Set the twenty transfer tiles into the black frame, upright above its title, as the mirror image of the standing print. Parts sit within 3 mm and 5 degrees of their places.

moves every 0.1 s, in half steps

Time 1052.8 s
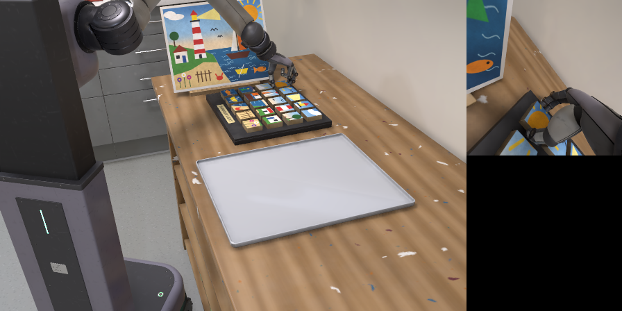C530 R531640604501600500596500529039t513513604i520564605m505564605r491536547e460542582

R497498499t501509499i500496499m500497499
R496498498t500501500i500499500m500499500
R496496498t500499500i500501500m500501500
R496492498t500497500i500502500m500502500
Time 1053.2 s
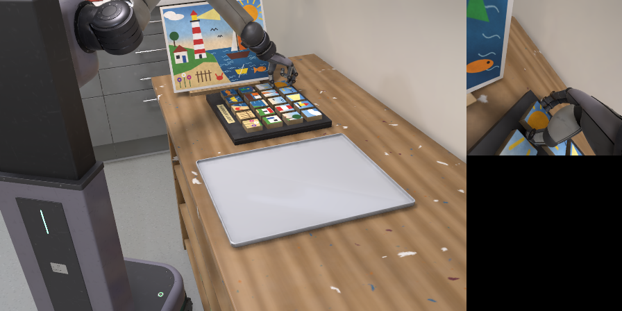C530 R531640604501600499596500529042t513511604i520565605m505565605r491536547e459542583

R496482498t500497500i500503500m500503500
R496466498
R498456497
R497456492502498499500r500499502
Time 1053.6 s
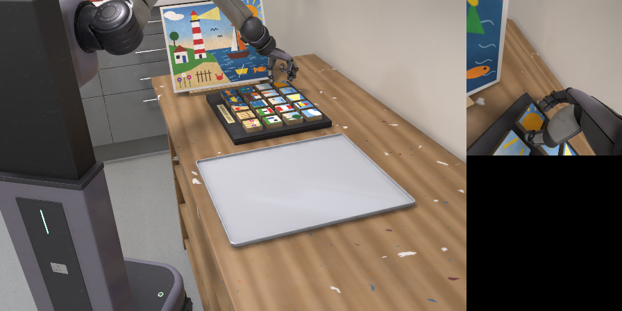C530 R531635604501600499596499529047t513509604i520568605m505568605r491536547e460537580

R497454481500490500500t500501500r500499504
R499444462500480500500r500499504e485460481
R500430441500470500500r500499505
R500422419500458500500r500499504
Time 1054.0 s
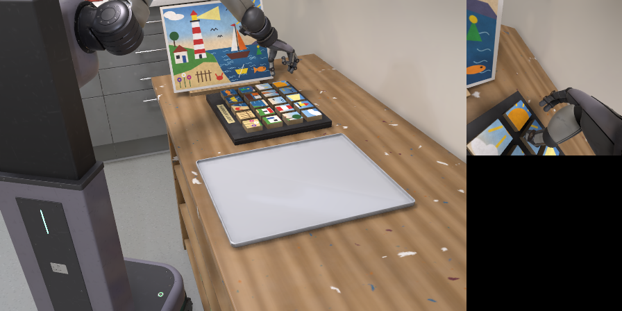C530 R531626598501600500592499540046t513509604i520568605m505568605r491535553e459531577

R499418400501450502500r500499504
R502416386501442502500
R501418373501436502500
R502420363500430500500
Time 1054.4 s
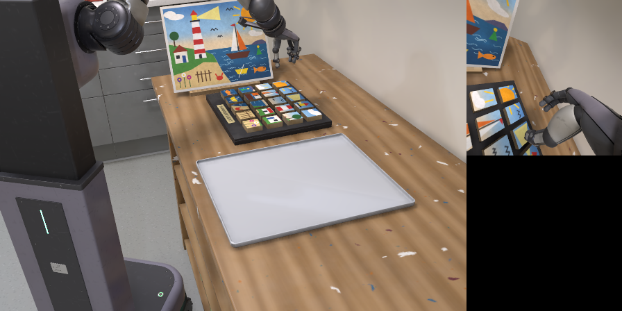C530 R532612580501600500574499567046t513509605i520568605m505568605r491534555e460521567

R499428367498432501500
R498442387498442501500
R497460418498458501500
R497476454
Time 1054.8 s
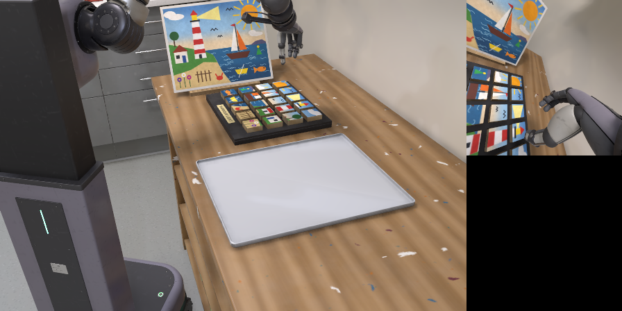C530 R532604563500600500552500586046t513509605i520568605m505568605r491534556e465516554

hold
hold
hold
R498498501500500500500
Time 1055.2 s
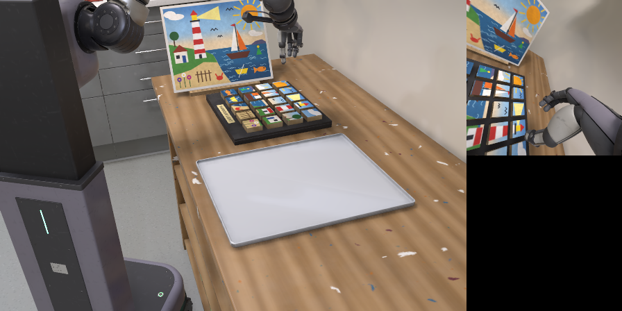C530 R532603561500600500548500588046t513509605i520568605m505568605r491534556e465515553

hold
hold
hold
hold
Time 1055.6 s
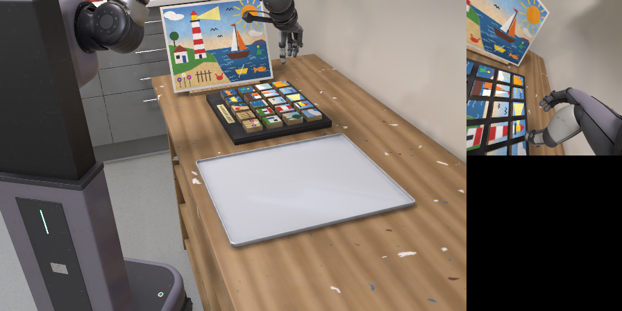C530 R532603561500600500548500588046t513509605i520568605m505568605r491534556e465515553

hold
hold
hold
hold
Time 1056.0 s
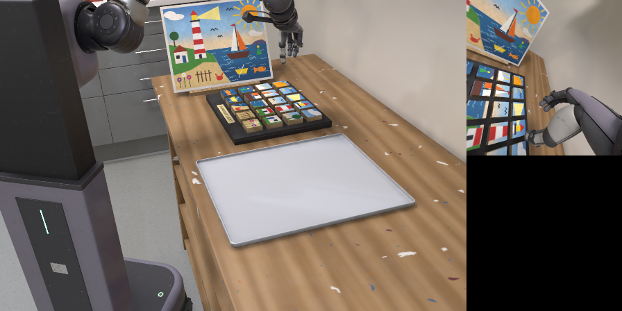C530 R532603561500600500548500588046t513509605i520568605m505568605r491534556e465515553

hold
hold
hold
hold
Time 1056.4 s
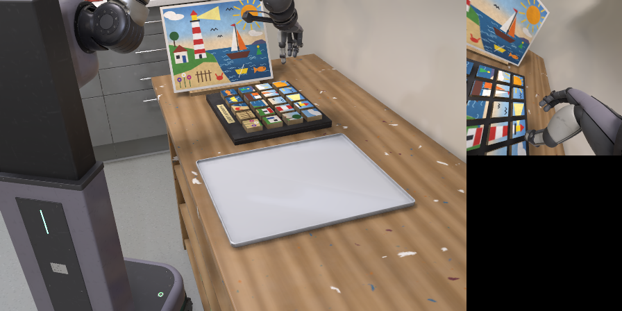C530 R532603561500600500548500588046t513509605i520568605m505568605r491534556e465515553

done
